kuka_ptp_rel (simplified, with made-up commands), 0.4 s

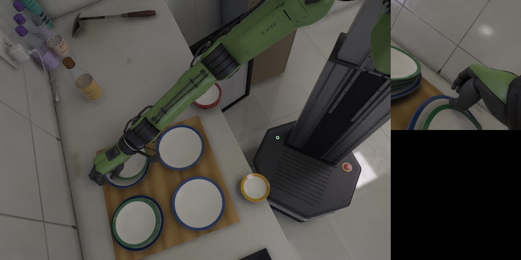R joints 14 38 51 -10 42, 560 -586 452, 41 -24 -88, 76 -45 47, 20, tips 16 30 124, 24 65 125, 6 65 126, -10 40 66. Torso joints 791. Base. Camera 570 -157 1254, -31 -29 -90, -48 87 -11

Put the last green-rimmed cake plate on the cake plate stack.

PTP_REL {A1 -7.34, A2 4.17, A3 11.34, A4 -4.68, A5 5.81}
GRIP(24.0)
SET_thumb({thumb_x -0.5, thumb_y -1.2, thumb_z 0.5})
